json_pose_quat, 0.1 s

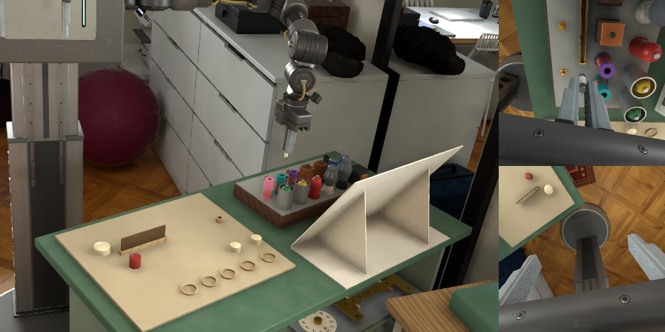R 383 -53 509, 0 0 -100, 0 -100 0, 110. L 271 608 158, -1 -1 -100, 99 15 -1, 9. Base. Camera 1734 -133 925, -82 35 -46, 34 93 12
{"right": {"position": [0.383, -0.053, 0.509], "rotation": [0.000, -1.000, 0.000, 0.000], "gripper": 0.110}, "left": {"position": [0.271, 0.608, 0.158], "rotation": [0.001, 0.652, 0.759, -0.005], "gripper": 0.009}, "base": [0.000, 0.000, 0.000]}

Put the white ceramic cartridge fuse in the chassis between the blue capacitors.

{"left": {"position": [0.243, 0.661, 0.157], "rotation": [-0.001, 0.628, 0.778, -0.002], "gripper": 0.000}}
